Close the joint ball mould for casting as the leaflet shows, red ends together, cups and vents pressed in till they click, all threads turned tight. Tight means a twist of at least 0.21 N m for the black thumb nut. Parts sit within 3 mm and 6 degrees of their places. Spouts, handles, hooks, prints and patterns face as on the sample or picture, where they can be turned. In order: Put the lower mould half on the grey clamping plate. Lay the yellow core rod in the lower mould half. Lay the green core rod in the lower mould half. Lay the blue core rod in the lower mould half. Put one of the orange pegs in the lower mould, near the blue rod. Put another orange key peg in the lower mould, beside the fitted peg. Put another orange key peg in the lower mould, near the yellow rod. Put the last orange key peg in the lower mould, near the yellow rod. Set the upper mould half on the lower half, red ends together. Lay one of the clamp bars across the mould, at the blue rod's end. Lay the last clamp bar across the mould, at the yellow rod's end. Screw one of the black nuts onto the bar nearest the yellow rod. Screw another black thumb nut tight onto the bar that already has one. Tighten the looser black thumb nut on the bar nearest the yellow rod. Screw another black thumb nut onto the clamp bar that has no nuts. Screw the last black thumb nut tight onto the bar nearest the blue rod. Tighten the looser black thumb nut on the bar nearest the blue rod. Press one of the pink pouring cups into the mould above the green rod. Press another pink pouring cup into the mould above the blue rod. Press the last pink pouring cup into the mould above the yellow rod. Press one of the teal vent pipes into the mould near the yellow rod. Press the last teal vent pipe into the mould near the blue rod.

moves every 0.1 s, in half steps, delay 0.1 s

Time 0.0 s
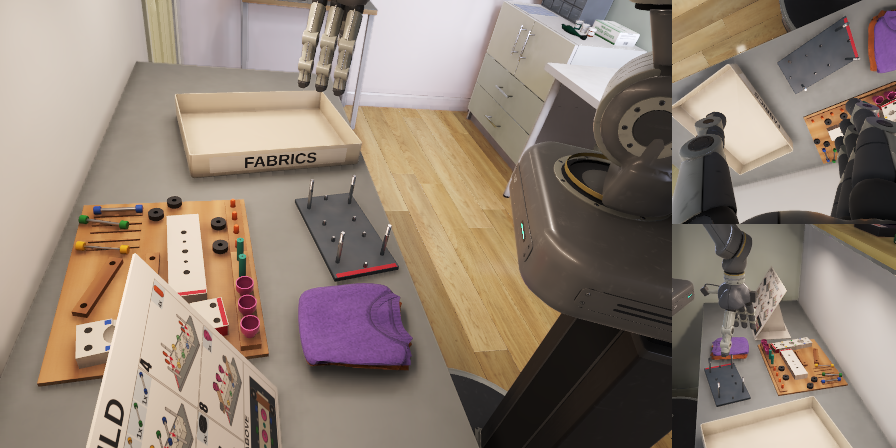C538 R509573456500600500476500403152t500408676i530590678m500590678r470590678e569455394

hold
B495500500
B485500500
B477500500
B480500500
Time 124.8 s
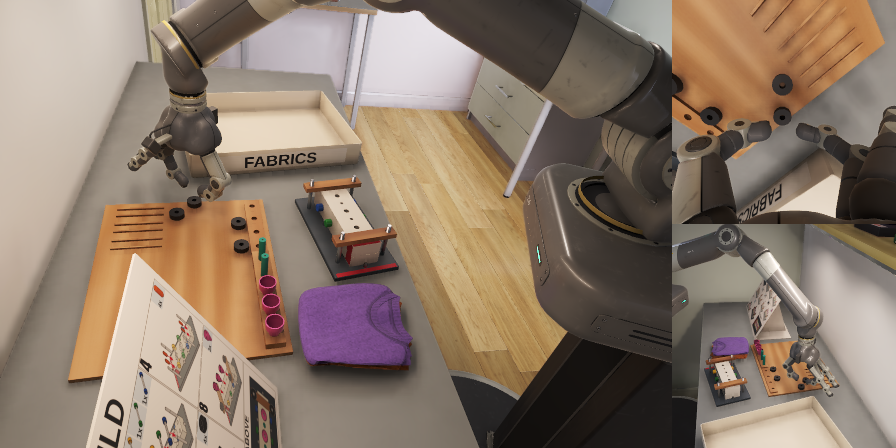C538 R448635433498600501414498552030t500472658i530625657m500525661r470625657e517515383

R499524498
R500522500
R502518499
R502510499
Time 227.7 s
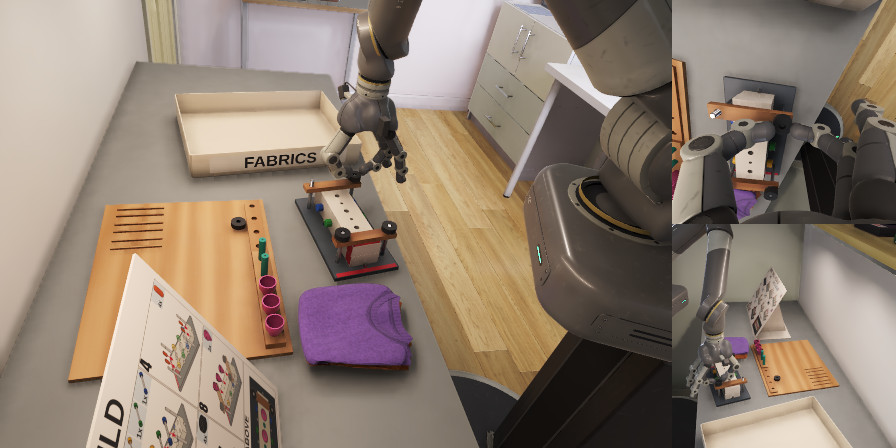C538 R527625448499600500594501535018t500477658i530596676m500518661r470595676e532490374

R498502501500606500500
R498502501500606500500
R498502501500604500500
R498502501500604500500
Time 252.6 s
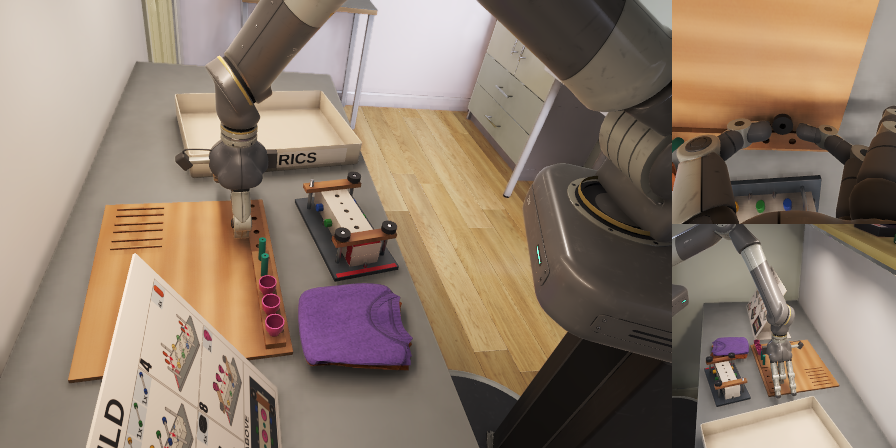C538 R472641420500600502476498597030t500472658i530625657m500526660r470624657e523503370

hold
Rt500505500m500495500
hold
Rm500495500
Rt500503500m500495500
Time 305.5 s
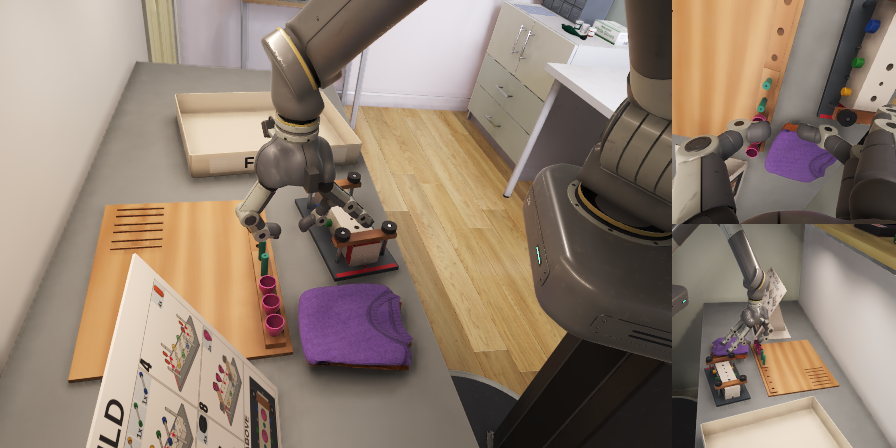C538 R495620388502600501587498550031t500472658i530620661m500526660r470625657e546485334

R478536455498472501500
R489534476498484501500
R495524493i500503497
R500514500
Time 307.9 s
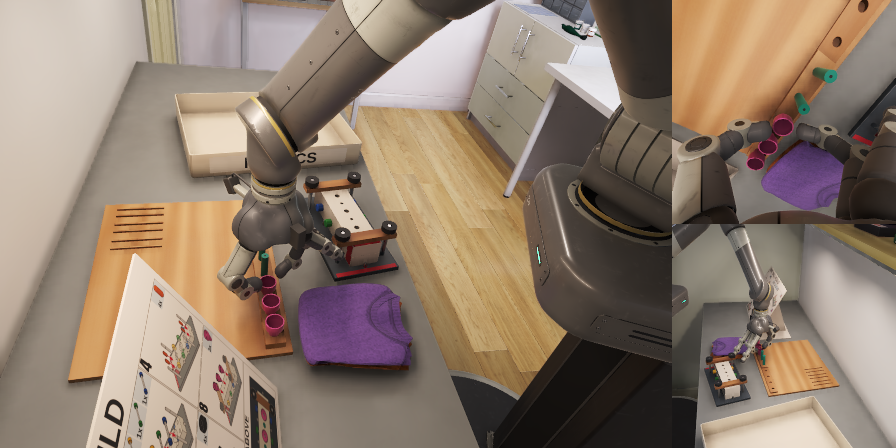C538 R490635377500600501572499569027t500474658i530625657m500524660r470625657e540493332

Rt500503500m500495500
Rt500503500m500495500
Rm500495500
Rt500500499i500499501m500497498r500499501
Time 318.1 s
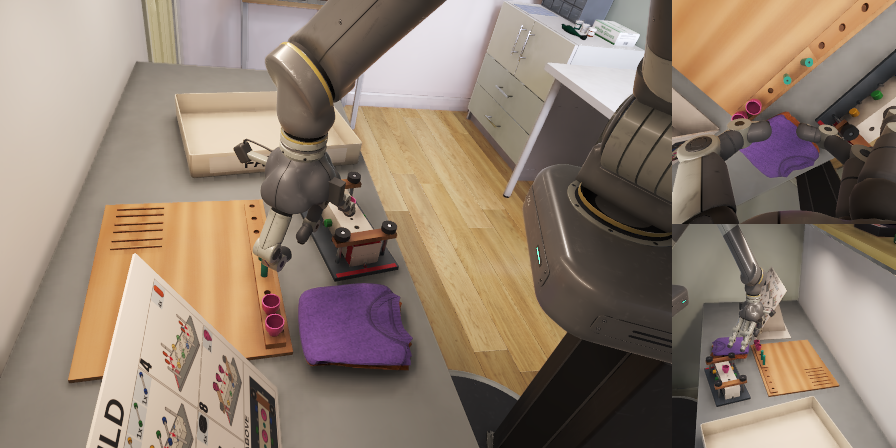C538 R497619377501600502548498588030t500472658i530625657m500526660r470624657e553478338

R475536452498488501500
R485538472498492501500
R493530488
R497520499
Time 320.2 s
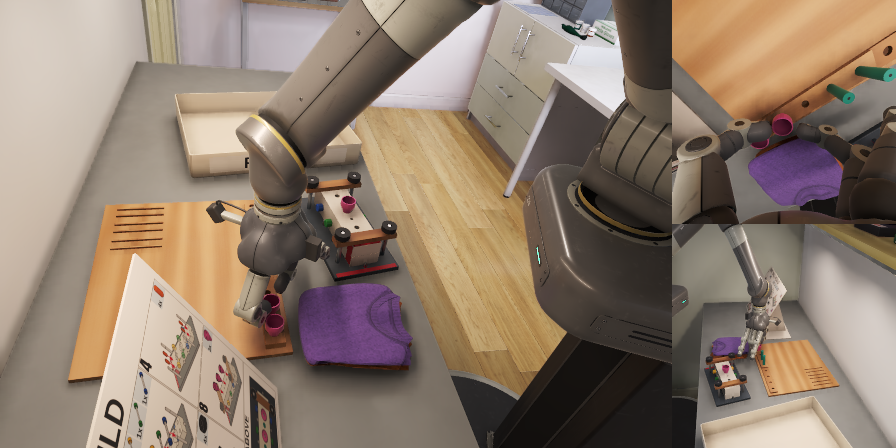C538 R492635368501600502540498591030t500472658i530625657m500526660r470624657e543489333

Rt500505500m500495500
Rm500495500
Rt500504500m500495500
Rt500503500m500495500
Rt500498500m500499500
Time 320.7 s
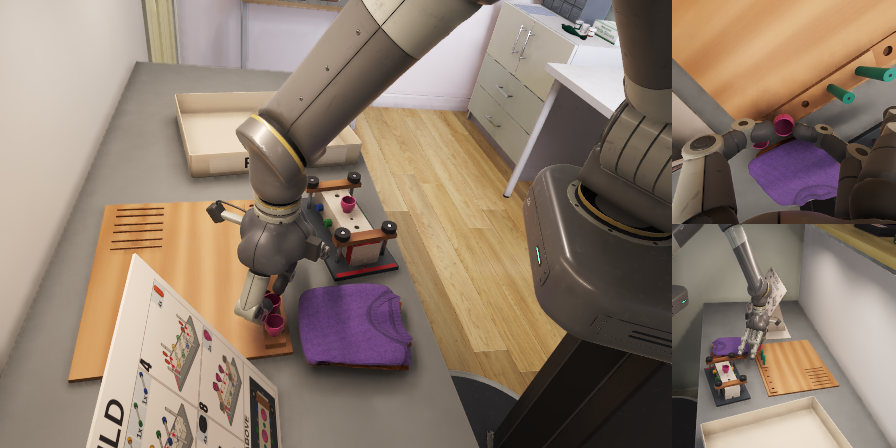C538 R492635368501600502540498591021t500477658i530625657m500521660r470624657e543489333

Rt500501498i500498502m500495497r500498502
Ri500494505r500495504
R501498502t500504498i500493506m500494497r500494505
R501482502i500492506m500494498
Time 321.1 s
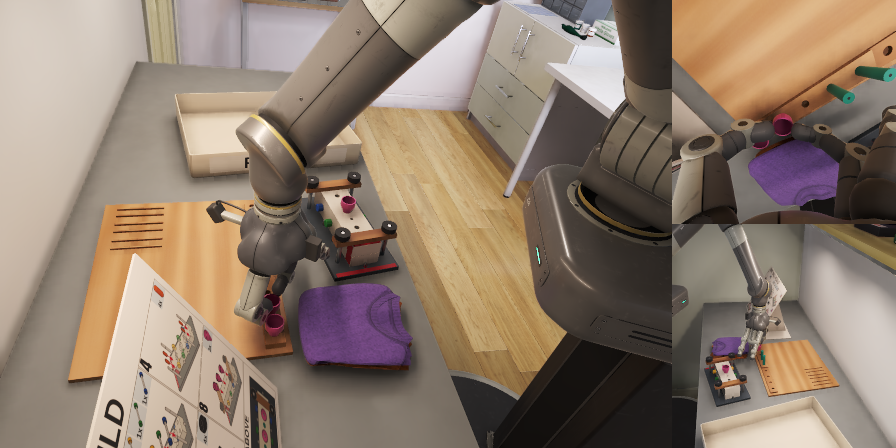C538 R492635368501600502540498591020t500476658i530623658m500519660r470623658e543489333

R501464504t500505498i500492506m500493498r500493505e522482496
R507444519500498500500i500492505m500492497r500493505e532468505
R514430537t500506497i500493505m500491496r500492506e538456520
R523434562500496500500t500507497i500494504m500490495r500493505
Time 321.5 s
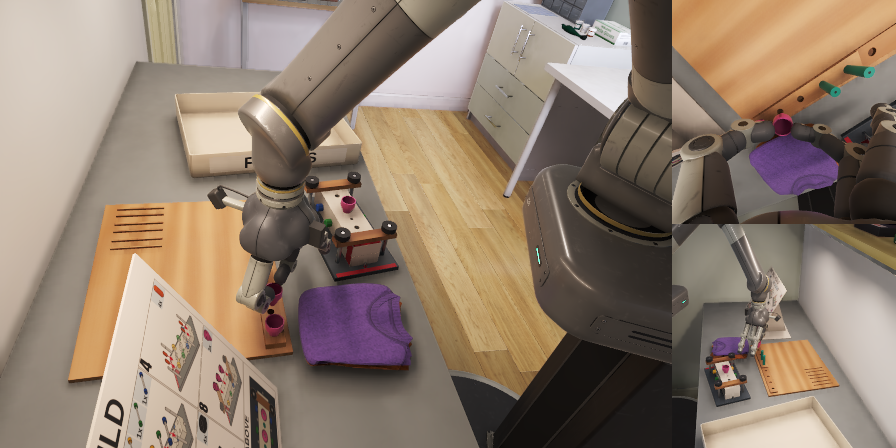C538 R493628369501600502540498592019t500476658i530613666m500519660r470615665e548484333

R530446579500496500500i500495503m500489495r500493504
R532460589499496498500t500508496i500495503r500495503
R534472594499494498500i500495503m500488494r500495503
R535480598t500509496i500496503m500487494r500496502
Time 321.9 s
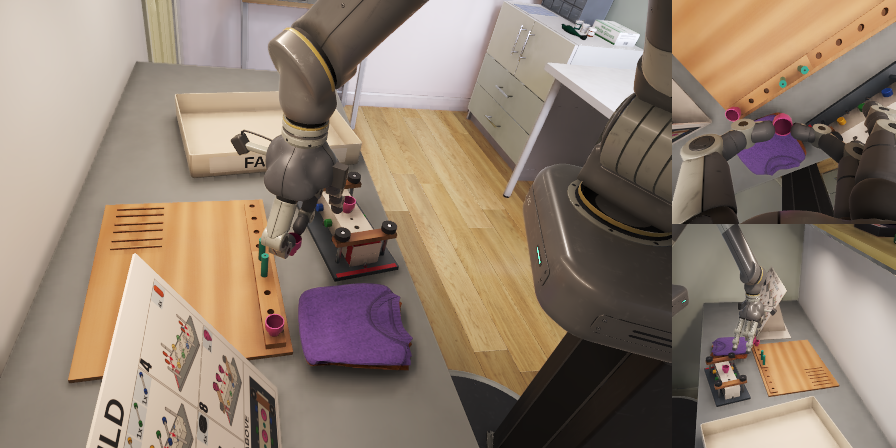C538 R499615386500600501537499593019t500476658i530607670m500518660r470607670e554475343

R537484597502496499500i500496503m500486493r500495503
R537490597502494499500t500510495i500496502r500495503
R535496598500494500500i500496502m500485492r500495502
R535502598500494500500t500511494i500497502m500484491r500495502
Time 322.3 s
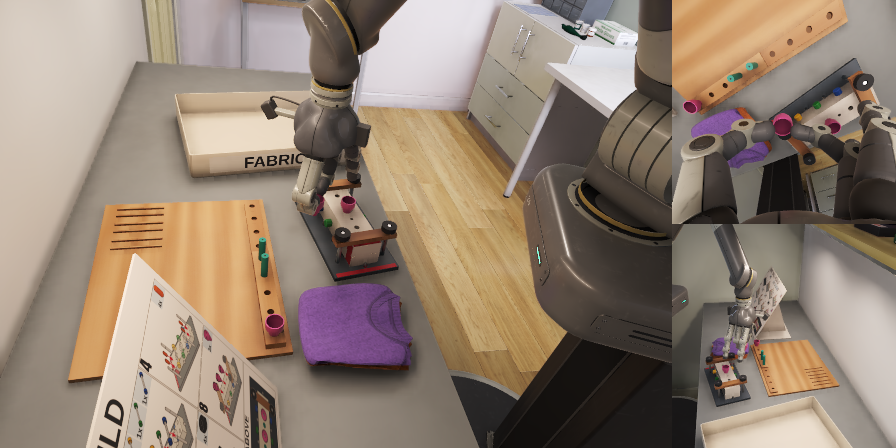C538 R507612407500600502533498594018t500477659i530602673m500518660r470602673e554472356

R537506597502496499500i500496502r500496502
R534512590502496499500
R528520579502496499500i500498501r500498501
R521532556i500498501r500498501
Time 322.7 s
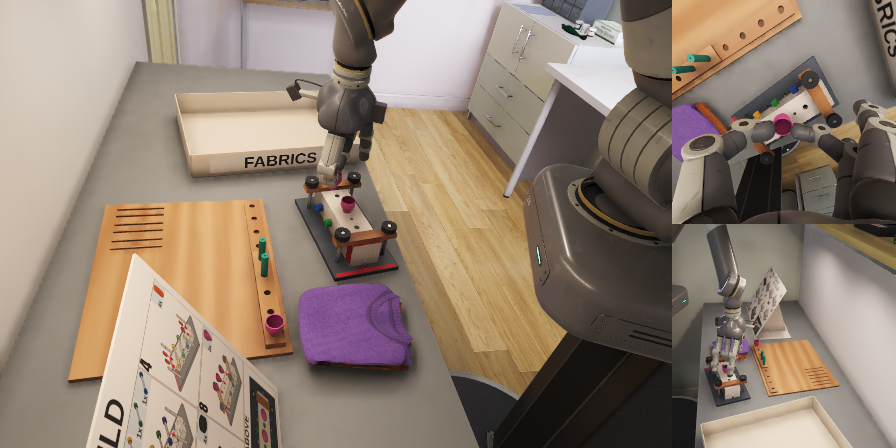C538 R515613428500600501529499596018t500477658i530597675m500518660r470597675e551473369

R512538532500498500500
R505530513
R501520502
R501510497
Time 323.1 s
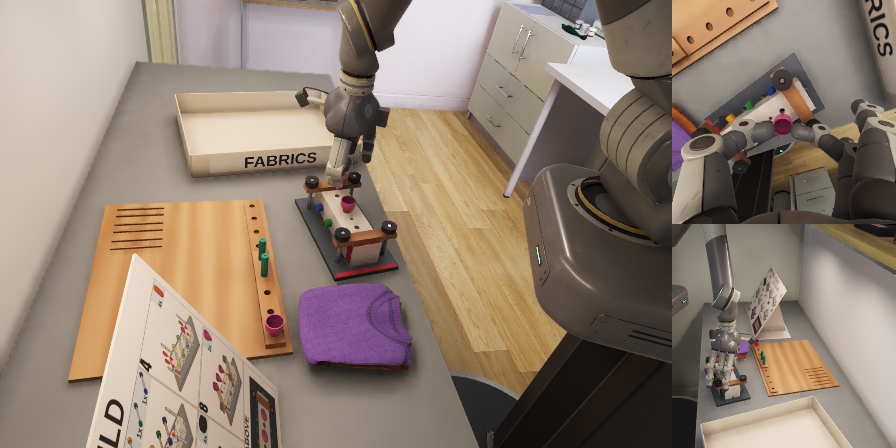C538 R518620437501600501528499596018t500477659i530596676m500518660r470595676e545477377

hold
R500500500
hold
hold
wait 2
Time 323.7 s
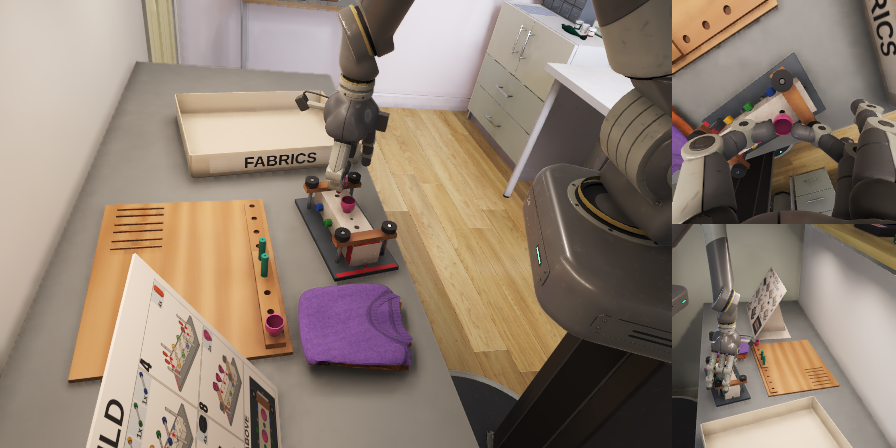C538 R518622437500600501528498596019t500477659i530596676m500519660r470595676e545478377

R498508501
R498516501501500502500
R500516500
R500512500
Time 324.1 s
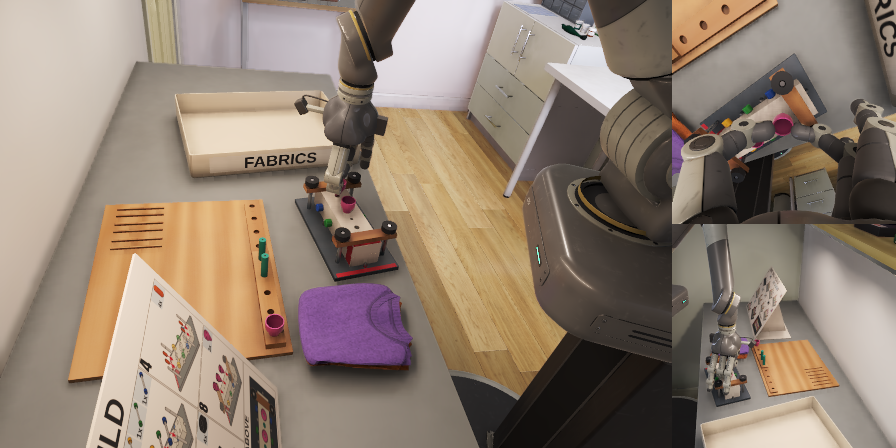C538 R518624437500600502528498596019t500477659i530596676m500519661r470595676e544478378

hold
hold
hold
R500506500
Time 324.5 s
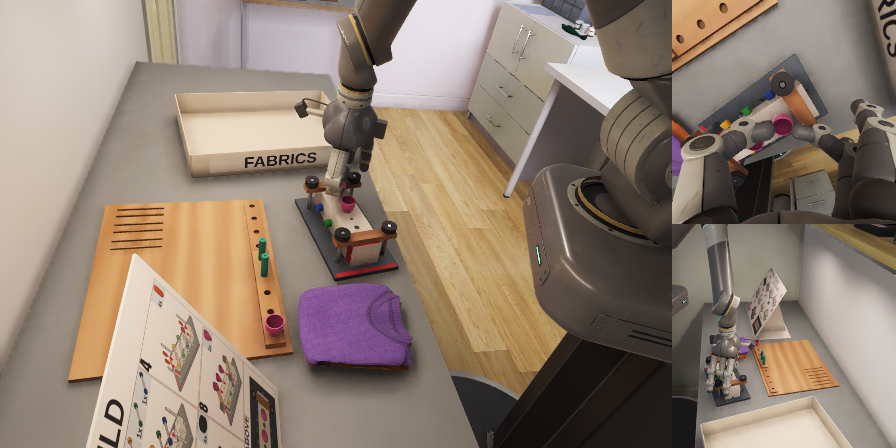C538 R518625437500600502528498596019t500477659i530596676m500519661r470595676e543479379

R500516500t500512493i500499500m500482490r500499500
R500520500e485514499
R500524500t500512494m500481491e483516500
R500524500e487514505
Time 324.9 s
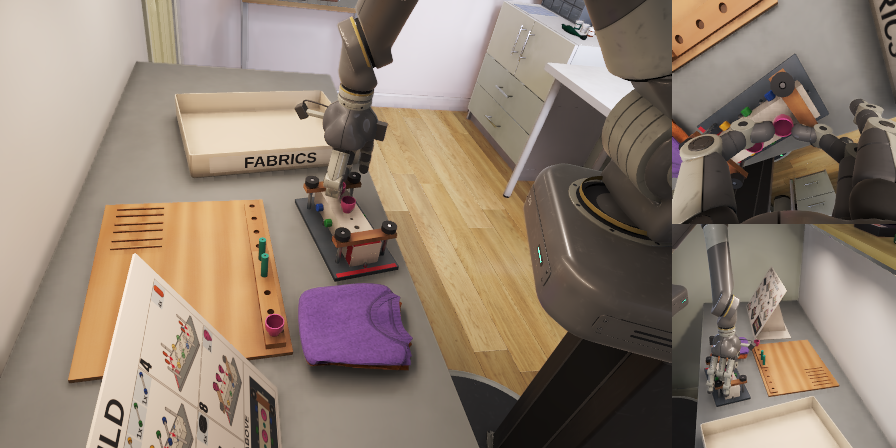C538 R518626437499600502528498596020t500476657i530595676m500519659r470594676e542480379

Re489510506
hold
hold
R500510500
R500502500
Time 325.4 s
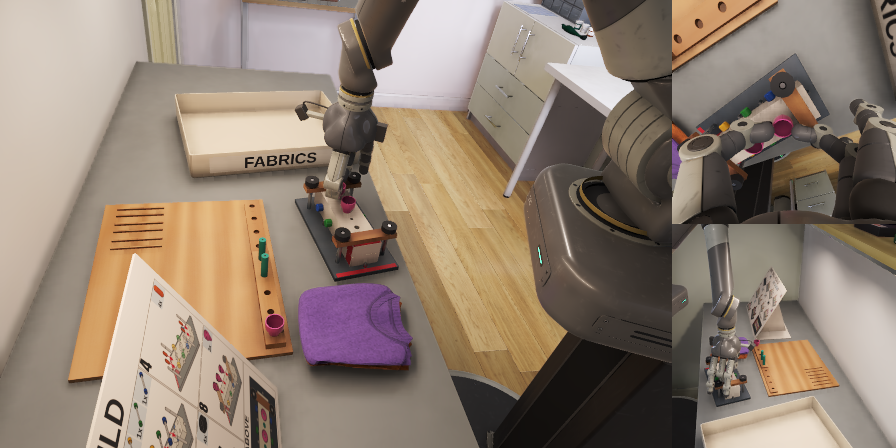C538 R518627437499600502528498596020t500476657i530595676m500519658r470594676e542480379

R500498500
R500496500
hold
hold
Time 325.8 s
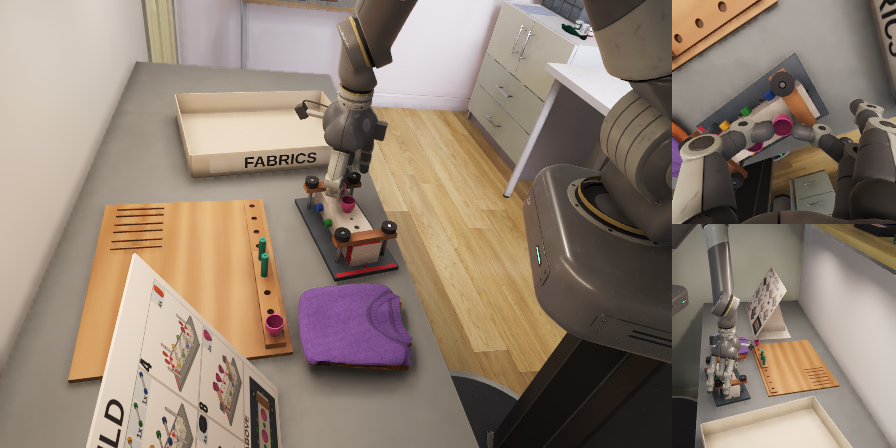C538 R518626437500600502528498596019t500476659i530595676m500519661r470594676e542480378

Rt500510495m500486492
R500498500t500503499m500495498
Rt500499500m500501500
Rt500498500m500502500
R500498500t500496500m500504500
Rt500494500i500505497m500507500r500506498
Rt500496500i500516491r500516492
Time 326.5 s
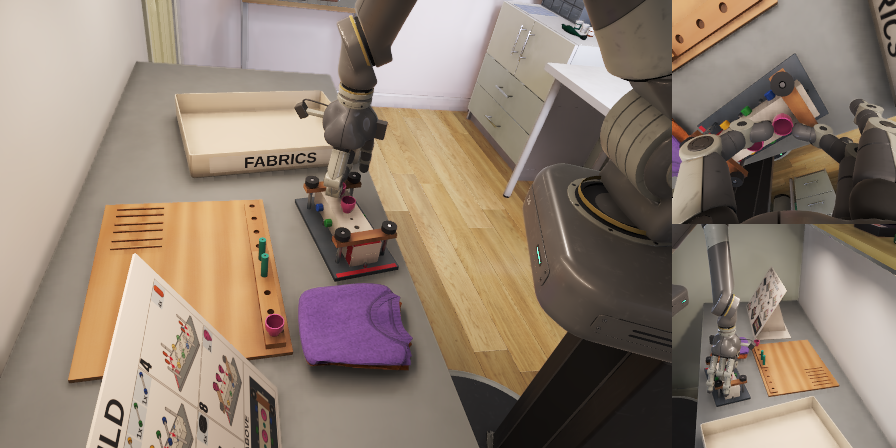C538 R518625437500600502528498596023t500474659i530595676m500521661r470594676e542480378

Rt500498499i500520488r500517491
Rt500500499i500520488r500516490
Ri500516489r500515489
Rr500513490
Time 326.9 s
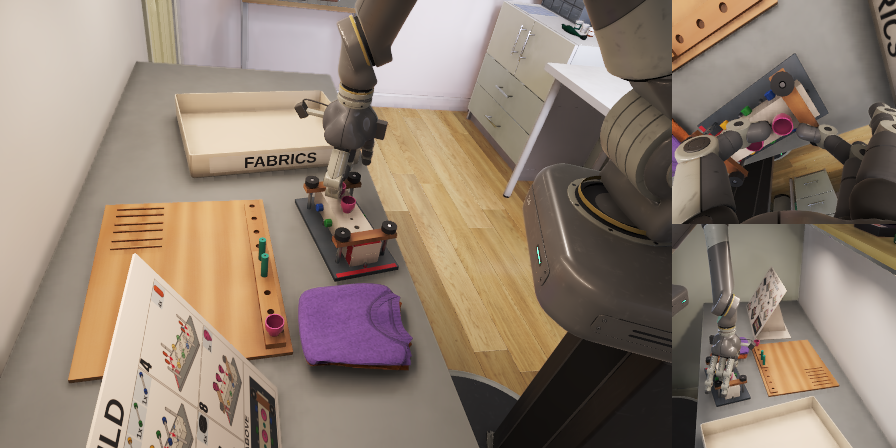C538 R518625437500600502528498596031t500472658i530616664m500526661r470613666e542480378

Ri500506495
R500496500t500501500r500505496
R499484498r500502498
R496470491500498500500r500501499
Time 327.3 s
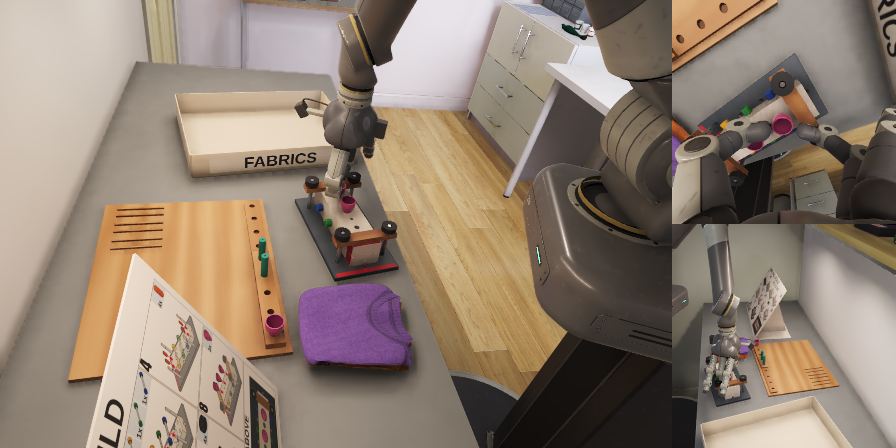C538 R518625437500600502528498596031t500472658i530624657m500526661r470624658e542480378

R488464462500492500500
R479466427500486500500
R473476407501484497500
R471486402501482497500
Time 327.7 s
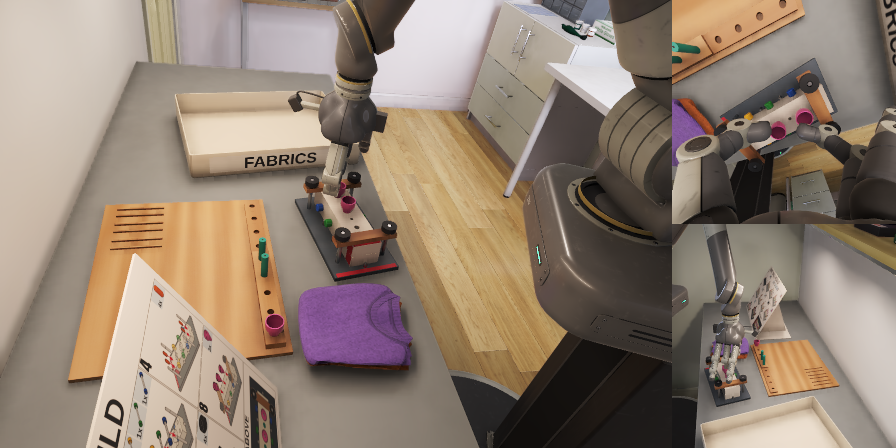C538 R515617426499600502521498598030t500472657i530625657m500526661r470624657e548474371

R471492400499480498500
R471496400498480501500
R470500398498480501500
R470502398499480498500
